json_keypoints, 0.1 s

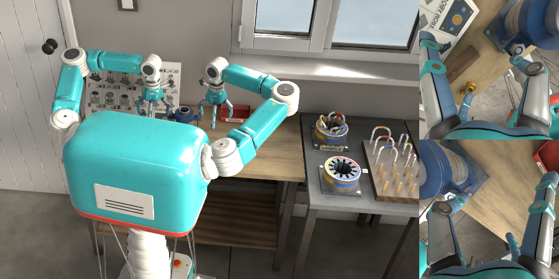R 448 -147 181, 1 1 -100, 15 -99 -1, 98, tips 0 -54 123, 95 0 110, 0 57 123, -95 0 110. L 392 92 182, -2 0 -100, 14 -99 -1, 96, tips 0 53 124, 96 0 109, 0 -56 123, -97 0 108. Camera -933 -469 1247, 74 18 -65, 25 -97 2
{"right": {"points": [446.5, -148.3, 301.4, 439.3, -88.4, 182.1, 456.8, -204.7, 180.7], "thumb": [0.0, -54.2, 123.2], "index": [94.9, 0.0, 109.8], "middle": [0.0, 56.8, 122.9], "ring": [-94.8, 0.0, 109.9]}, "left": {"points": [394.4, 91.5, 301.5, 400.0, 34.7, 181.1, 383.7, 149.4, 182.0], "thumb": [0.0, 52.9, 123.7], "index": [96.0, 0.0, 108.7], "middle": [0.0, -56.4, 123.4], "ring": [-96.9, 0.0, 108.0]}}

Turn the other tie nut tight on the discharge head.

{"right": {"points": [430.9, -162.5, 301.0, 422.3, -101.1, 181.9, 441.5, -220.1, 180.1], "thumb": [0.0, -56.3, 122.9], "index": [97.0, 0.0, 107.7], "middle": [0.0, 57.2, 122.9], "ring": [-96.6, 0.0, 108.1]}, "left": {"points": [410.2, 105.8, 302.1, 418.2, 46.6, 181.9, 399.4, 165.5, 182.4], "thumb": [0.0, 57.5, 123.4], "index": [95.7, 0.0, 109.1], "middle": [0.0, -56.4, 123.3], "ring": [-96.5, 0.0, 107.9]}}
